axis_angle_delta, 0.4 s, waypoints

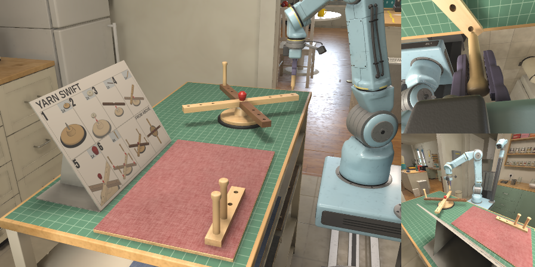R 328 -240 169, 0 -2 -100, 12 -99 2, 19. Base. Camera 152 1213 551, 32 -86 -40, -94 -34 -2

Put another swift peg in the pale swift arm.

position: 0.0 0.2 -1.0; gripper: 0.0
base: 0.0 0.0 0.0
